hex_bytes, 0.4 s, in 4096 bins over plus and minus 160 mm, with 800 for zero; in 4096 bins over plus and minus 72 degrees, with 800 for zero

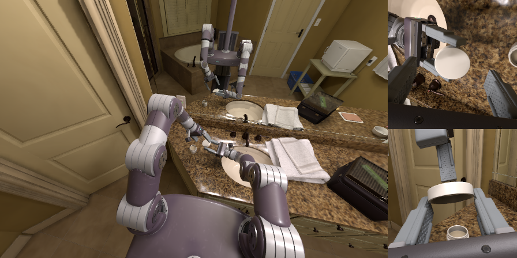R 92 735 497, -92 -16 35, 37 -16 91, 57. L 56 679 496, 53 85 -5, -76 50 40, 94. Camera 1764, 0 76 65, 100 0 0

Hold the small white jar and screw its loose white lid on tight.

7FC7F780280C8077F47FE8077FE8147FC806802000
